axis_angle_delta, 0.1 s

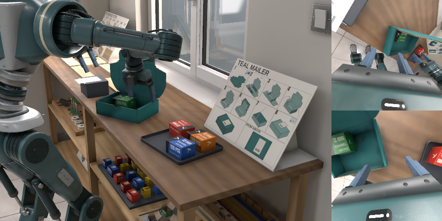R 418 -211 116, 27 1 -96, 5 -100 1, 101. L 473 123 175, 2 -51 -86, 5 -86 51, 58. Base. Camera -821 -1225 669, 76 55 -36, 58 -81 -1

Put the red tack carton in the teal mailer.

right position: -1.6 -4.7 0.0; rotation: -0.26 0.36 -0.89 1.1
base: 0.0 0.0 0.0
